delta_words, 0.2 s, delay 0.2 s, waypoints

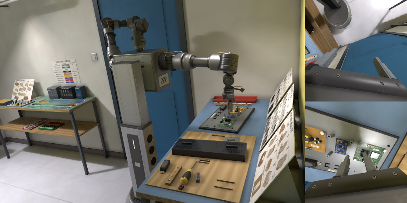R 445 634 1619, 0 100 0, -9 0 -100, 40. L -130 229 2262, 0 100 0, -47 0 88, 110. Base. Camera 738, -4 30 95, 99 15 0

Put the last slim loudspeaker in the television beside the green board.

R near 1 tipaway 0 L right 0 B500500381
